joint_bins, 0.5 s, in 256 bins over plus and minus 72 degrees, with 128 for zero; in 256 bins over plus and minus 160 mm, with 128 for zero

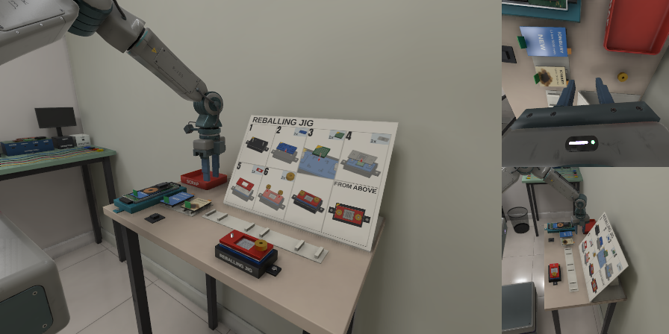R joints -31 56 -35 84 37 52 66, 643 94 879, -1 0 -100, 99 14 -1, 39. Torso joints 564. Base. Camera 104 -419 1118, 80 53 -28, 56 -83 0

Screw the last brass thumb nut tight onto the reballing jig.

141 149 130 85 126 145 136 90 128 128 128 128
